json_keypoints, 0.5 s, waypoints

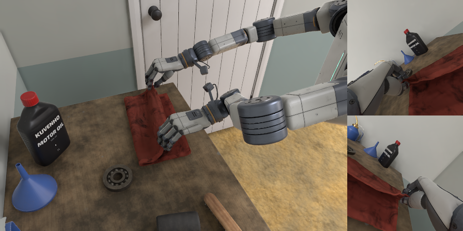R 636 -27 61, 45 26 -85, 73 43 52, 0, tips 16 44 125, 22 59 126, 3 55 126, -13 48 122, -28 50 109. L 507 216 60, 43 29 -86, -71 -48 -52, 3, tips 16 -47 122, 21 -66 125, 4 -65 124, -13 -62 121, -28 -64 109. Camera 346 736 661, 20 -71 -67, -96 -27 0
{"right": {"points": [581.1, -59.0, 163.0, 628.2, -31.8, 55.6, 642.9, -23.1, 66.1], "thumb": [15.8, 44.1, 125.2], "index": [21.9, 58.8, 126.1], "middle": [2.9, 54.9, 126.0], "ring": [-12.5, 47.7, 121.9], "little": [-27.7, 50.2, 109.1]}, "left": {"points": [455.5, 181.2, 162.4, 498.7, 210.3, 53.7, 514.8, 221.3, 65.5], "thumb": [15.6, -47.5, 121.9], "index": [21.1, -65.6, 124.8], "middle": [3.7, -65.0, 124.3], "ring": [-12.7, -61.7, 121.4], "little": [-28.0, -64.3, 109.3]}}

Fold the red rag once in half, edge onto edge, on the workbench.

{"right": {"points": [562.0, -71.5, 142.3, 605.7, -44.8, 33.4, 620.5, -35.8, 43.4], "thumb": [17.9, 72.0, 112.4], "index": [20.2, 41.7, 119.2], "middle": [4.2, 45.7, 121.6], "ring": [-12.5, 47.6, 121.9], "little": [-27.6, 50.1, 109.1]}, "left": {"points": [436.8, 170.2, 143.1, 480.7, 199.9, 35.0, 494.8, 209.6, 45.2], "thumb": [18.2, -65.2, 112.9], "index": [20.6, -53.5, 120.9], "middle": [4.0, -60.2, 122.5], "little": [-27.9, -64.3, 109.3]}}
